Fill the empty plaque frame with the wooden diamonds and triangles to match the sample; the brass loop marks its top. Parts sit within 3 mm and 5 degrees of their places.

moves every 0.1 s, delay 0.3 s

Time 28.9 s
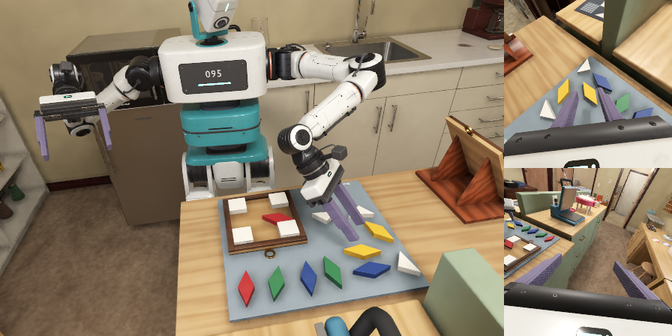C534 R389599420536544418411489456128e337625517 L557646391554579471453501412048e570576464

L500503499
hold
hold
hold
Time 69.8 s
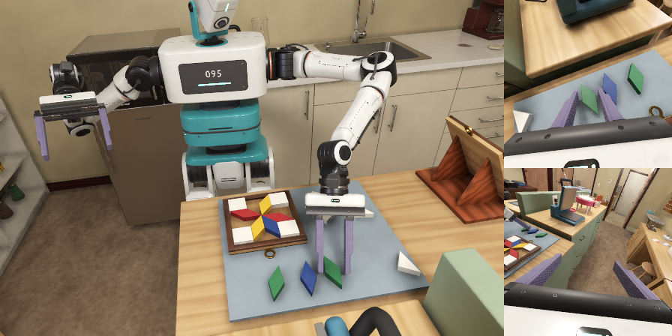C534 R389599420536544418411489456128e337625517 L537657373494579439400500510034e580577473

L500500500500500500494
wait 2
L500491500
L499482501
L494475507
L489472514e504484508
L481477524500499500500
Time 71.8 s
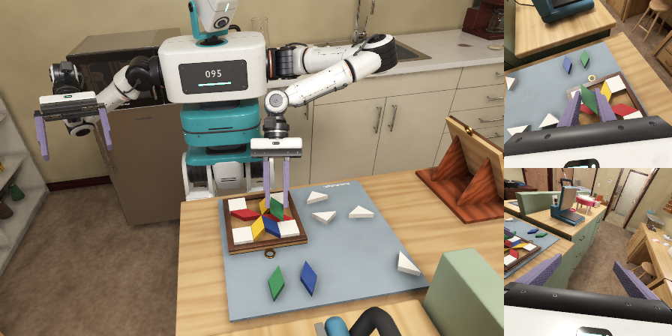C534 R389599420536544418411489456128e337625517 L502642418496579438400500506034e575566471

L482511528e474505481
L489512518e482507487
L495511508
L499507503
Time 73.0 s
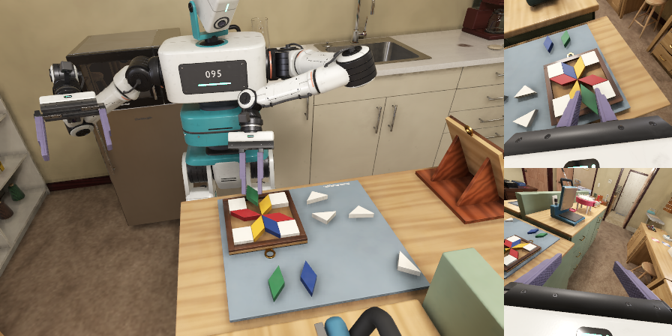C534 R389599420536544418411489456128e337625517 L490648436497579439400500505034e560568459

L500505500
hold
hold
hold
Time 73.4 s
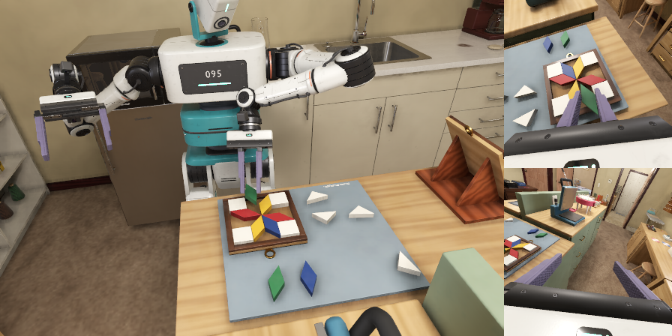C534 R389599420536544418411489456128e337625517 L490649436497579439400500505034e560569459

hold
L501503499
L502505498
L502506499500499500500
L501506499
L500504496500495500500
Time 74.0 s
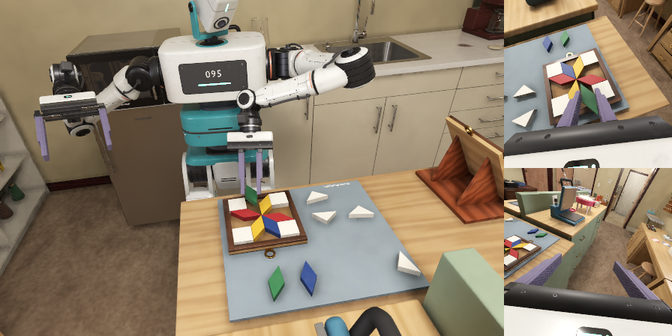C534 R389599420536544418411489456128e337625517 L490650436497579439400500505034e560570459

L500502492500491500500
L501501491500489500500e484500493
L502500491500488500500
L502499491499491500500
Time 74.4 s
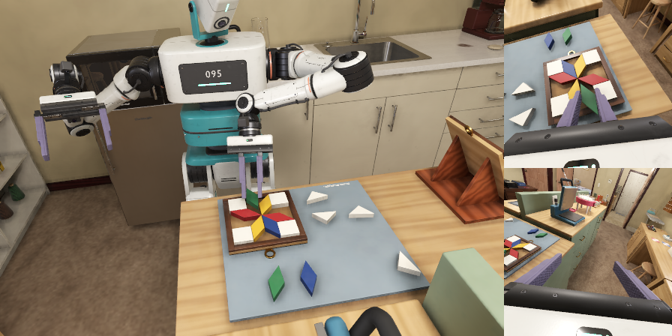C534 R389599420536544418411489456128e337625517 L491652434502579439400500497034e557572457

L501500491499495500500
L501500493
L501501496
L500502498
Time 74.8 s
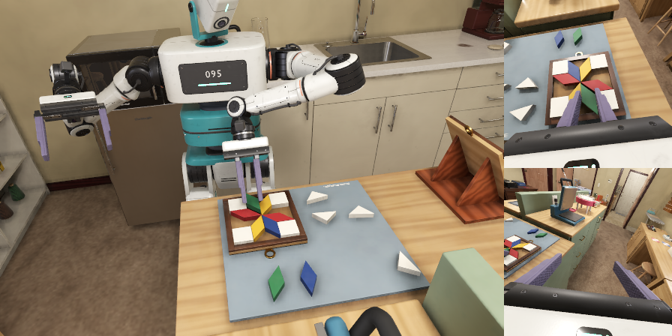C534 R389599420535544418411489456128e337625517 L491652429511579439401500483034e553572455

L500503499
L500503500
L500502500
L500501500
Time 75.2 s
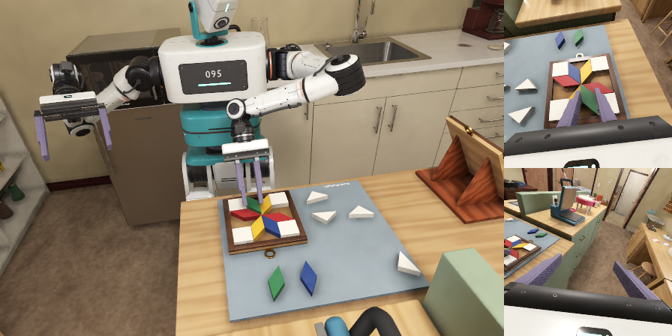C534 R389599420536544418411489456128e337625517 L491653428510579439401500483034e553573455

hold
hold
L500500500501500500515
L500500500501500500506
hold
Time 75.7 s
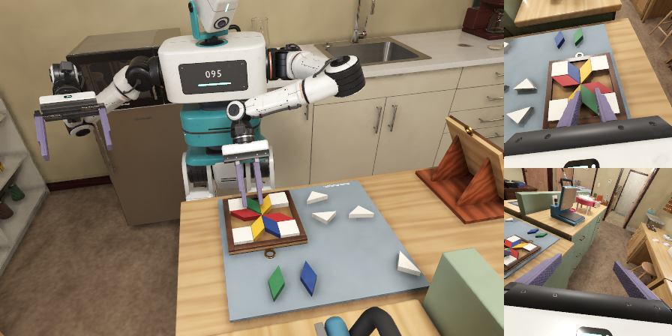C534 R389599420536544418411489456128e337625517 L491653428510579439401500483034e553573455

hold
hold
hold
hold
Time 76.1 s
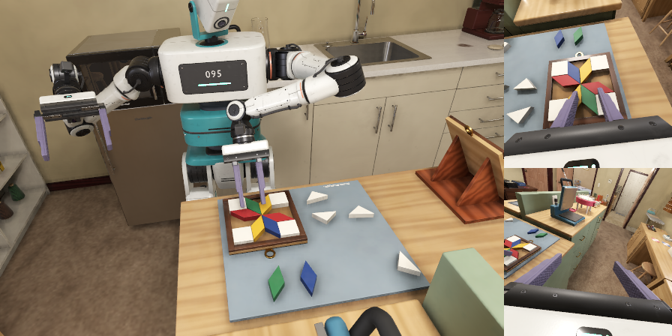C534 R389599420536544418411489456128e337625517 L491653428510579440401500483049e553573455

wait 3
L501492498
L504484493499499500508
L511482481499497500500
L518483469499496500500e517489511
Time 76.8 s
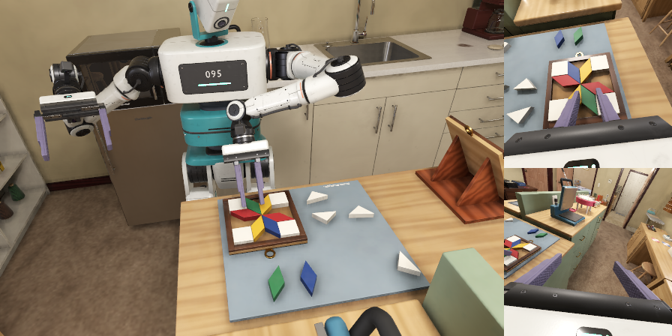C534 R389599420536544418411489456128e337625517 L492652428510579440401500483040e554572455

L523487461499495500500e517491511
L525491456499495500500e514498509
L526494454499494499500e511501506
L526497454499494499500e508501504
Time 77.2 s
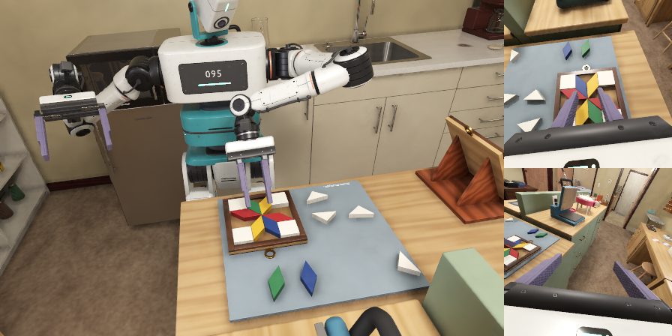C534 R389599420536544418411489456128e337625517 L499645416514578439403500478048e560568459

L526499454498494500500e505503502
L526500454498494500500e500504499
L526503455498495499500
L525506456498495499500
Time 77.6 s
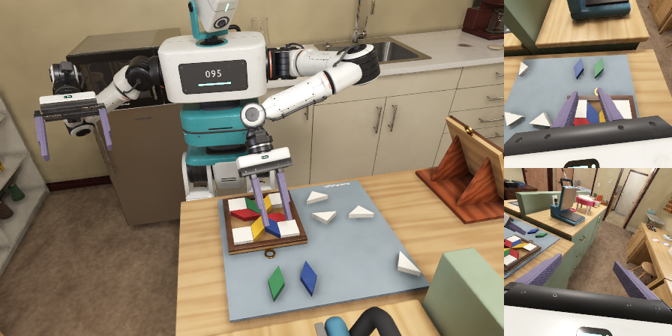C534 R389599420536544418411489456128e337625517 L510643395520577440405500469048e564569461

L522509461498495500500
L517511468498496500500
L510512481
L503512492
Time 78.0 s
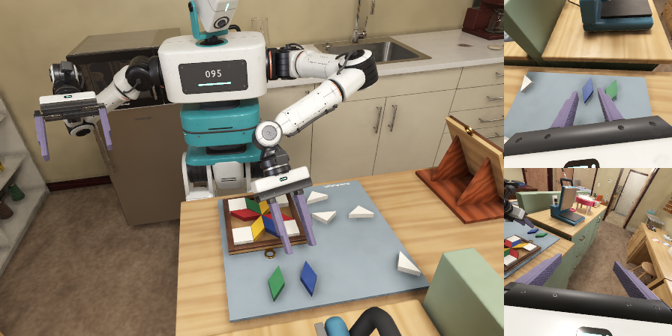C534 R389599420535544418411489456128e337625517 L522646374526576441408500460048e562573459

L500508497499500500500
L499505500
L499502500500500500500
hold
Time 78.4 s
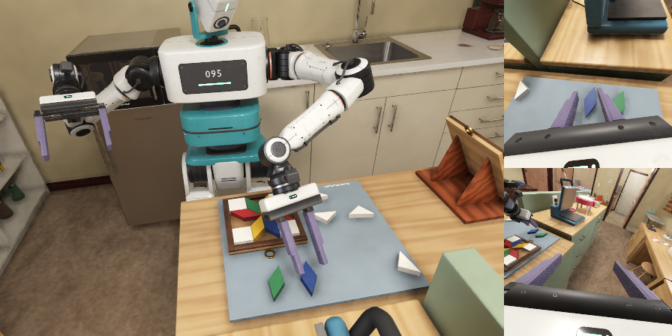C534 R389599420536544418411489456128e337625517 L524650370527575440409500459048e560576458

hold
L500506501
L499513501
L499514500
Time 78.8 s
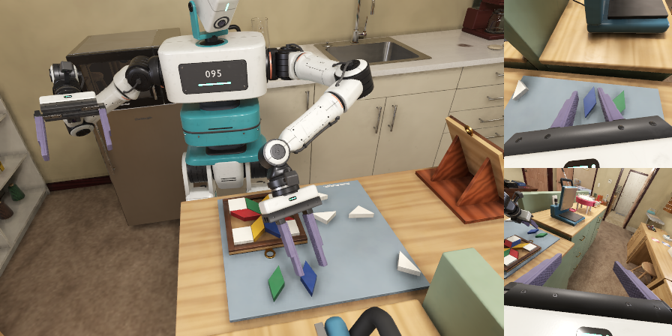C534 R389599420536544418411489456128e337625517 L524650370527575440409500459048e560577457

L500511500
L500507500
L500504500
hold
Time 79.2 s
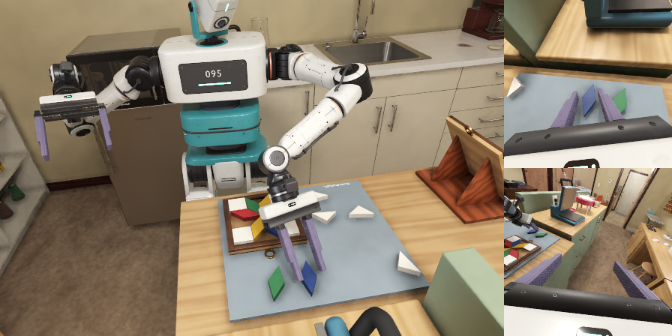C534 R389599420536544418411489456128e337625517 L524656370527576440409500459048e559579457

hold
L500500500500500500482
hold
hold
hold
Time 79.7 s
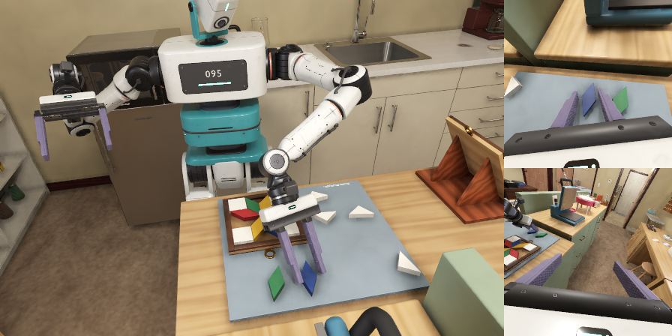C534 R389599420536544418411489456128e337625517 L524657370527575440409500459048e559580457

hold
L500500500500500500494
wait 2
L500492500e500491501
L499482501500501500500
L495474504500504500500
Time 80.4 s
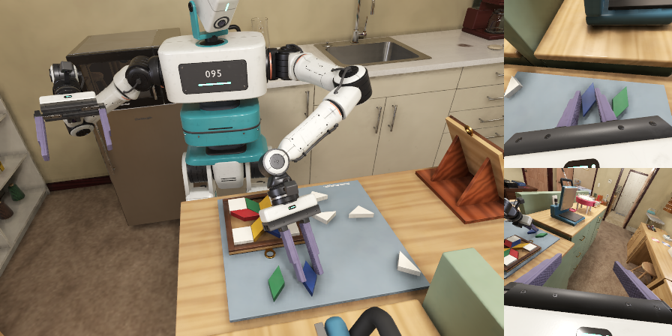C534 R389599420536544418411489456128e337625517 L524657370527575440409500459034e559580457

L491472509500507500500
L485478514500511500500
L480487518501516500500
L478492519501517500500
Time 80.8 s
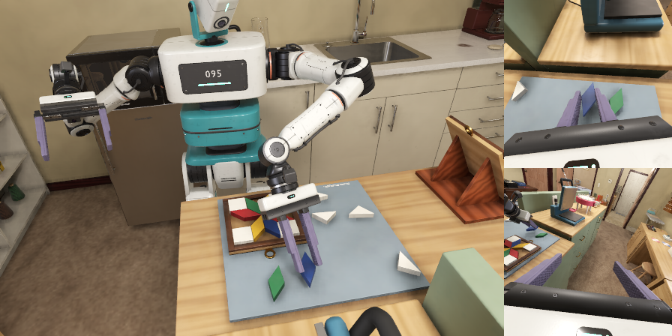C534 R389599420536544418411489456128e337625517 L522647372523575438407500464034e562574459

L478494519500517500500
L478496519500517500500
L478497520500518501500e511495510
L478498520500518501500
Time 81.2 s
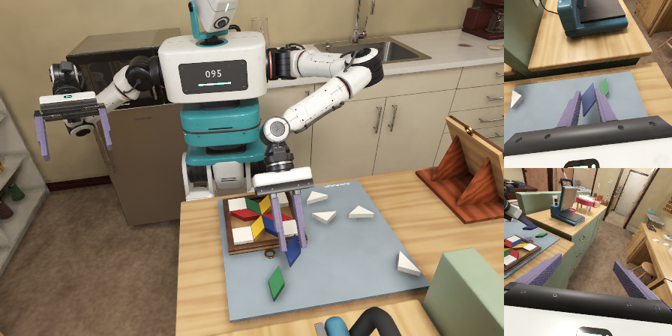C534 R389599420536544418411489456128e337625517 L512642380508575435401500489034e568571464

L479499520500517500500
L479499520501517500500
L478500520501517500500
L478501521500517500500
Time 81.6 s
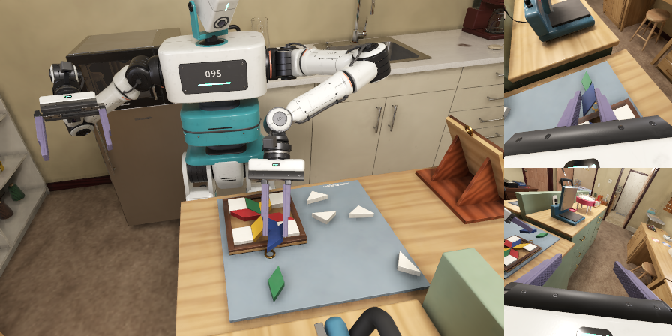C534 R389599420536544418411489456128e337625517 L502641391487575435402500519034e573570468

L478501521500517500500
L478502520500518501500e504498505
L478503520500518501500
L478504521500517500500
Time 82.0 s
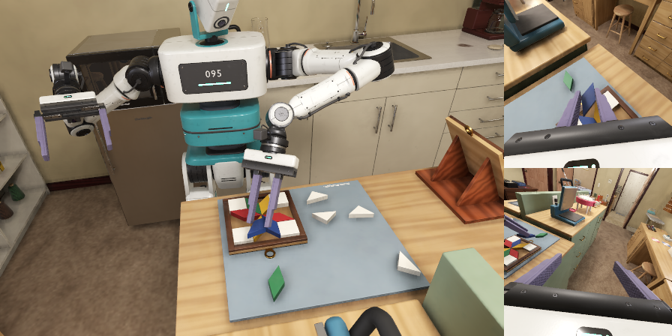C534 R389599420536544418411489456128e337625517 L493641399473575440409500541034e576570471

L479506521501517500500
L481508518501515500500
L485509515500512500500
L490511510500508500500
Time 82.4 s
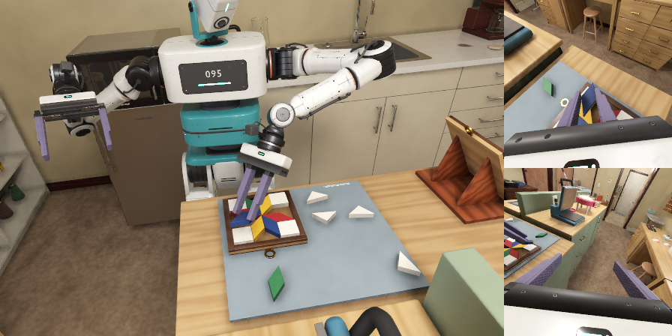C534 R389599420536544418411489456128e337625517 L483643408458575450423500564034e577570472

L495511505500504500500
L498508501500502500500
L500504500
hold
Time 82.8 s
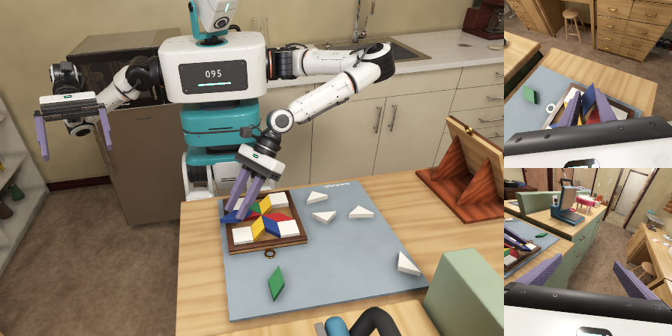C534 R389599420536544418411489456128e337625517 L478648413451575456433500574034e577572470

hold
hold
L500502500
L500505501500499500500
L500506501e500502499
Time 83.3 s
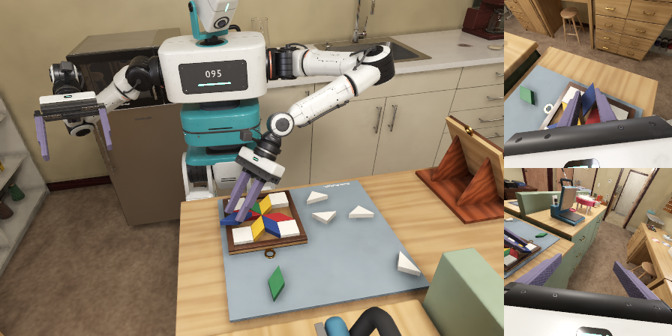C534 R389599420536544418411489456128e337625517 L479649413451575456433500574034e577572470

L501506500500499500500e499500499
L504504499500495500500
L508502499500491500500
L510501500500489500500
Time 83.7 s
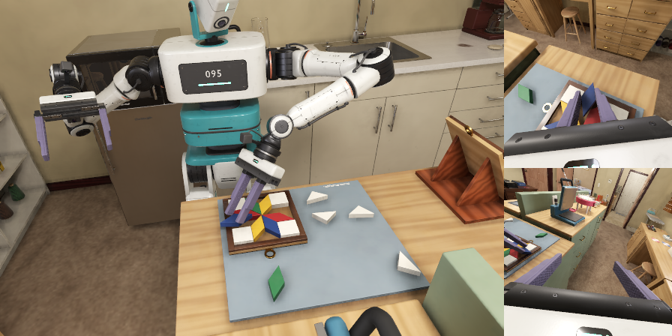C534 R389599420536544418411489456128e337625517 L479651413452575455432500573034e576573470

L511500500500489500500
L510499500500491500500
L509500501500495500500
L507500501500498500500
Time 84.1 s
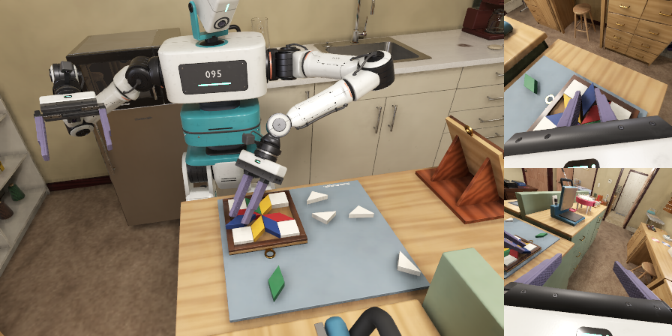C534 R389599420536544418411489456128e337625517 L483652413459575449422500562034e578577471

L504501501
L502503500
L501504500
L500503500
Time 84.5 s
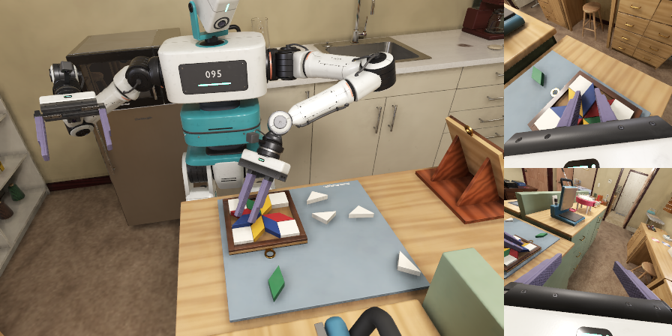C534 R389599420536544418411489456128e337625517 L486652413462575447419500558034e579577472

L500502500
hold
hold
hold
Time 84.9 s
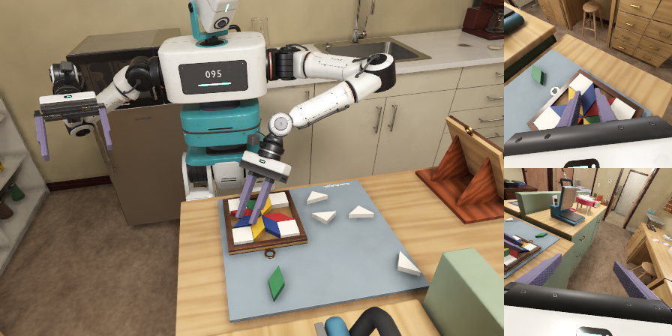C534 R389599420536544418411489456128e337625517 L486653413462575447419500558034e580578472

L500500500500500500514
L500500500500500500506
hold
hold
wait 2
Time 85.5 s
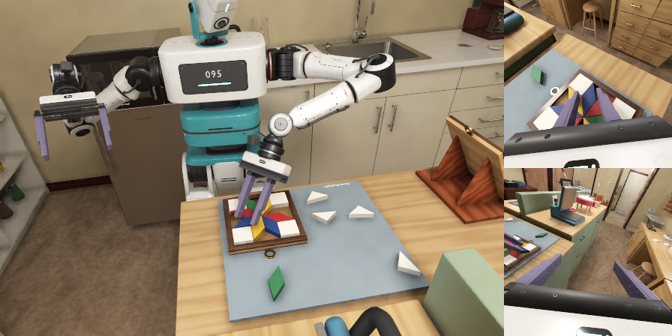C534 R389599420536544418411489456128e337625517 L486653413462575447419500558048e580578472

hold
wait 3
L500492499
L502484495500500500508e500487502
L507482483e499484502
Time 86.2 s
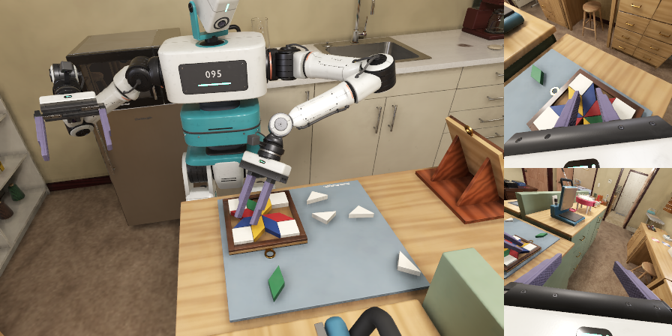C534 R389599420536544418411489456128e337625517 L486653413462576447419500558040e580578472

L511482471501499499500e497484500
L514486462502498499500e494487497
L516491457e493491495
L517495455501498499500
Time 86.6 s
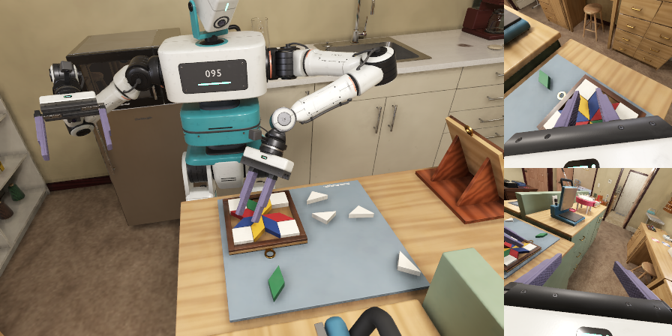C534 R390599420536544418411489456128e337625518 L490645404463576447418500557047e579572473

L518498455
L517502455501498499500
L517506456501498499500
L515509462
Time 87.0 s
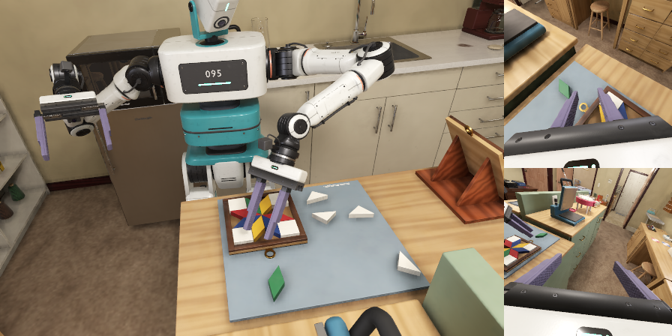C534 R389599420535544418411489456128e337625517 L496643386464577448417499556048e575570469

L513512470500499499500
L508513482
L503512493
L500508498
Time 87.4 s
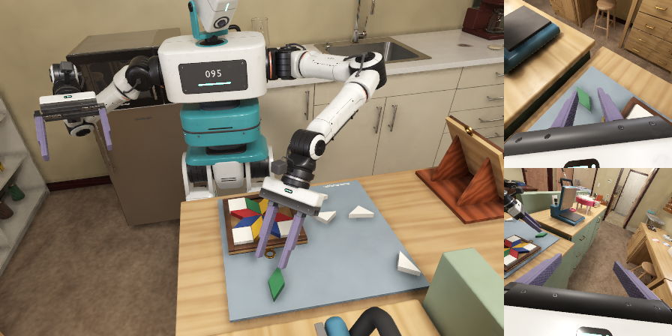C534 R389599420535544418411489456128e337625517 L503647368467579449416499554048e568576463

L500504499
hold
hold
hold
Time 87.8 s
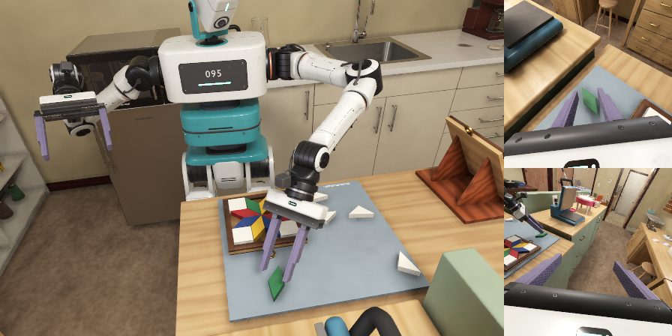C534 R389599420536544418411489456128e337625517 L503650367467579448416500554048e567578462

L500506500
L500513500
L500514499
L501510499
L500507500
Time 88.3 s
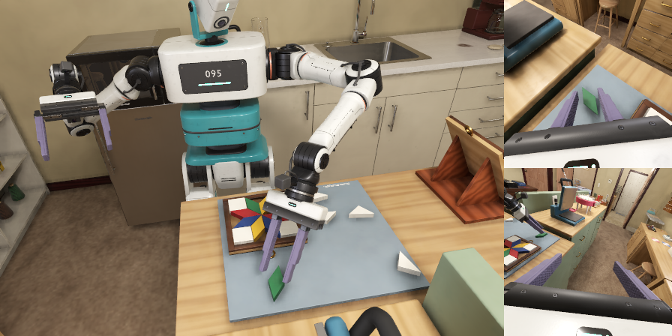C534 R389599421536544418411489456128e337625517 L503652367467579448416500554048e567580461

L500504500e498497499
L500502500e498496499
Le499499499
hold
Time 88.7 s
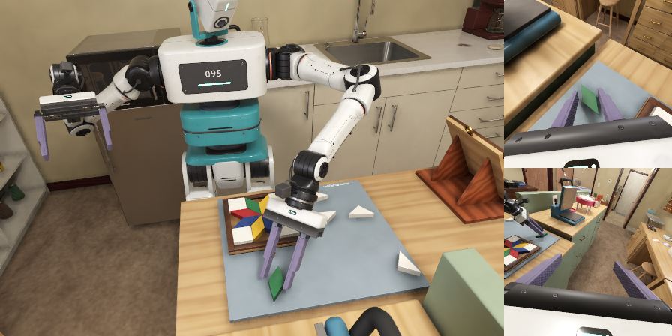C534 R389599420536544418411489456128e337625517 L503657367467579448416500554048e566581461

L501500500500500500482
hold
L500500500
hold
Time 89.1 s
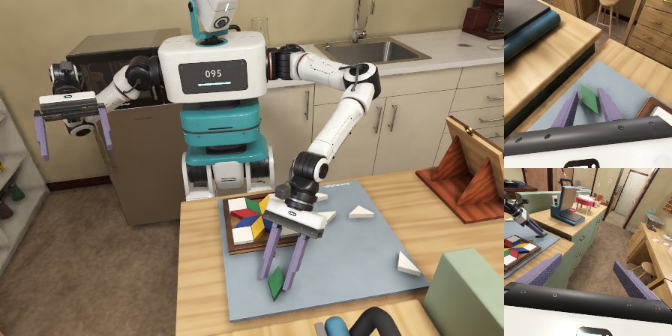C534 R389599420536544418411489456128e337625518 L503657367467579448416500554048e566580461

hold
hold
L500500500500500500494
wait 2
L500491500
L500481502
L501473509500504500500
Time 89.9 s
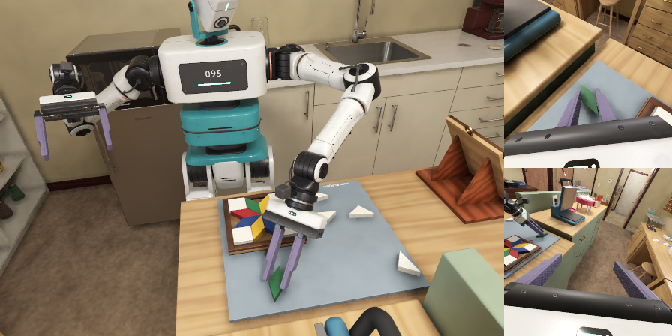C534 R389599420536544418411489456128e337625518 L503657367467579448416500554034e566580461

L502471516500509500500
L503477526500513500500
L503486534501517500500
L504492537501519500500
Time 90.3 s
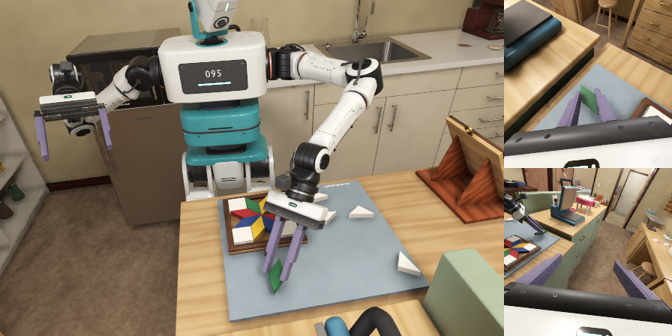C534 R389599420536544418411489456128e337625518 L504646370464579450419500559034e571576464

L504495537501519501500
L504498537500519501500
L504499537500519500500
L504499537501519500500
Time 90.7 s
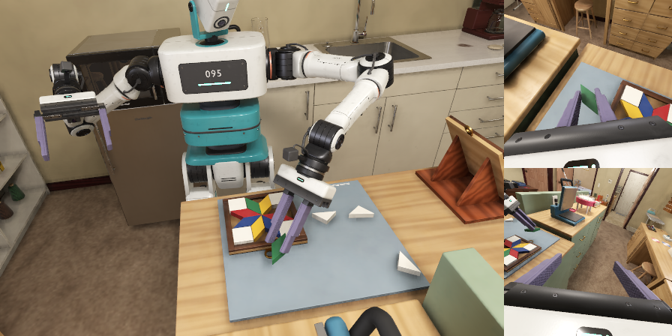C534 R389599420536544418411489456128e337625518 L506642384453579460435500576034e581578473

L504500537501519500500
L505502537501519500500
L505503537501519500500e509502514
L504504537501519500500
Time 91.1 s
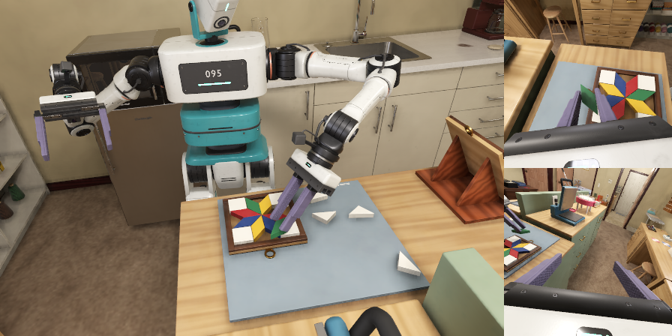C534 R389599420536544418411489456128e337625518 L508641401444579475459500591034e587581481

L504506537501518500500
L505509533501516500500
L504510527500514500500
L502511517500509500500
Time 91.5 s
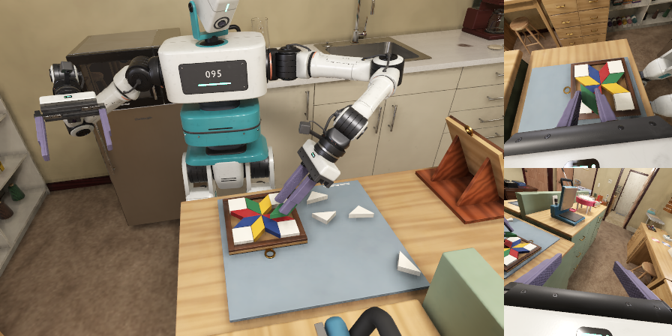C534 R389599420536544418411489456128e337625517 L510642417439579492487500599034e591583487

L501512508501504500500
L501509503
L500504500
hold
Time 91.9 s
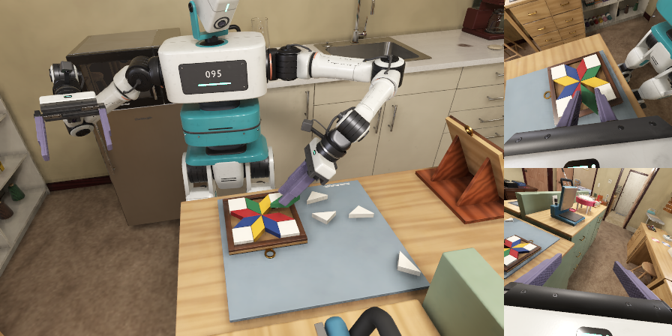C534 R389599420536544418411489456128e337625517 L511647427438579503505500600034e592585489

hold
hold
L500503500500501500500
L500505500
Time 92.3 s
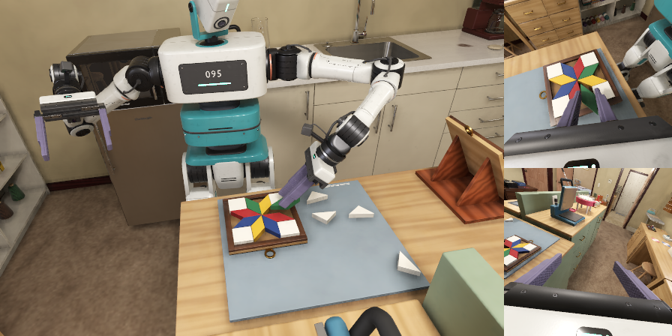C534 R389599420536544418411489456128e337625517 L511649428438579504505499600034e592586489

L500506500
L499506500
L496504499499495500500
L492502499499491500500
L491500499500489500500
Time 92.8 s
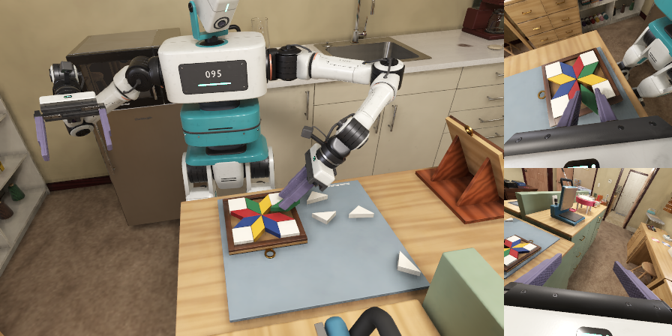C534 R389599420536544418411489456128e337625517 L511651428438579504506499600034e592587488

L491500498500488500500
L491500498500491500500
L491500499500495501500
L493500499e499497497
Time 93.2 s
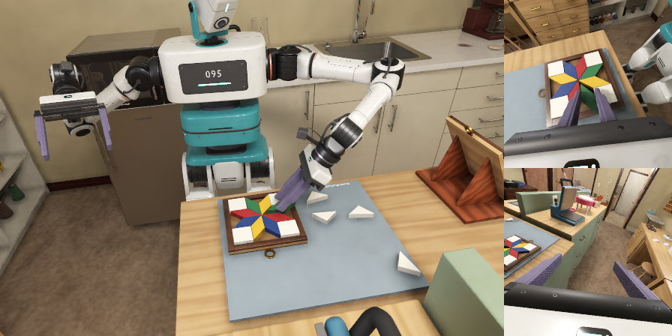C534 R389599420536544418411489456128e337625517 L507652427439579494490500599034e593586491

L496501499500500500500
L498502499
L499504500
L500504500
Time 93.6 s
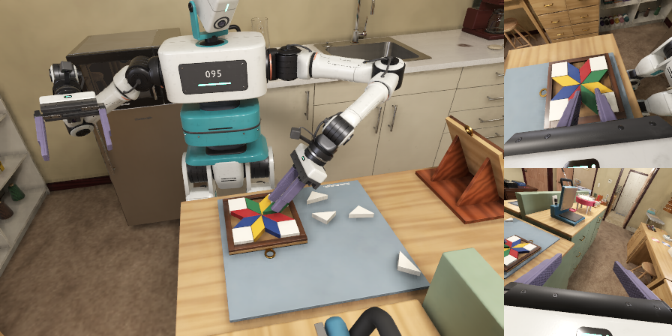C534 R389599420536544418411489456128e337625517 L505652426438578491485500599034e593585490

hold
L500501500
hold
hold
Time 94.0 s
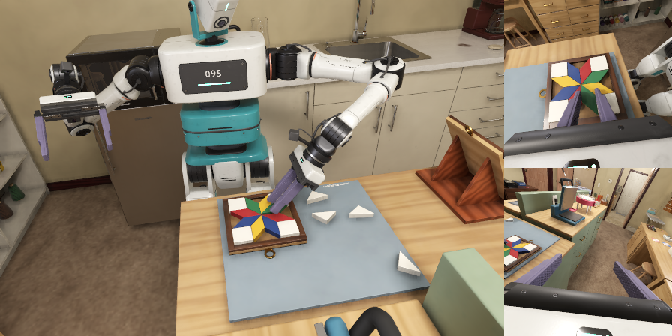C534 R389599420536544418411489456128e337625518 L504653426439578491485500599034e593586489

hold
L500500500500500500514
L500500500500500500506
hold
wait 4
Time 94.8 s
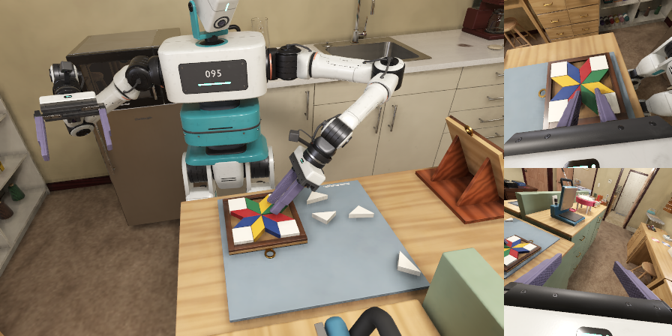C534 R389599420536544418411489456128e337625518 L504653426439578491485500599040e593586489

hold
L501492500
L504484500500500500508
L515481498500501499500
L527481495500502498500
